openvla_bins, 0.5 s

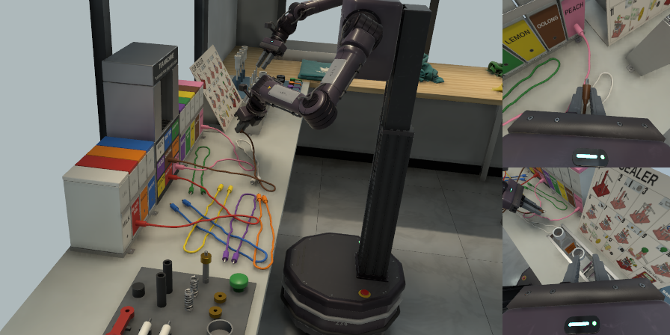R 43 -437 2294, -54 84 -9, -67 -36 66, 24. L -41 -147 2033, -42 53 73, 75 -25 61, 14. Base. Camera 1620, 5 -90 -44

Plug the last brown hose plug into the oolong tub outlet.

128 128 128 128 128 128 55 93 118 146 131 62 95 0 128 128 128
